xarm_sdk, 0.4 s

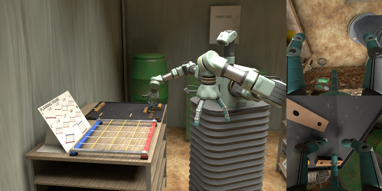R 220 -780 34, -3 -42 -91, -44 -81 39, 44, tips 0 -30 146, 26 15 147, -26 15 146. L 383 416 328, 0 0 -100, 0 -100 0, 142, tips 0 82 147, 71 -41 147, -71 -41 147. Base. Camera 981 1463 743, -28 -92 -26, -95 30 -2
right.set_servo_cartesian([220.5, -780.4, 34.0, 156.8, -9.3, -24.5])
right.set_gripper_position(260)
right.move_thumb(0.0, -29.6, 146.5)
right.move_index(26.0, 14.8, 146.8)
right.move_middle(-25.8, 15.0, 146.5)
left.set_servo_cartesian([382.9, 416.2, 327.5, 179.9, 0.1, 0.0])
left.set_gripper_position(850)
left.move_thumb(0.0, 82.0, 146.6)
left.move_index(71.1, -41.1, 146.5)
left.move_middle(-71.1, -41.0, 146.5)
base.move(0.0, 0.0, 0.0)

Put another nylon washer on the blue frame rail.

right.set_servo_cartesian([217.1, -788.4, 42.6, 156.6, -9.2, -24.5])
right.set_gripper_position(271)
right.move_thumb(0.0, -32.2, 146.6)
right.move_index(26.0, 15.0, 146.7)
right.move_middle(-25.8, 15.1, 146.4)
left.set_servo_cartesian([382.8, 415.8, 327.7, 179.9, 0.1, 0.0])
base.move(-0.1, 0.2, 0.0)
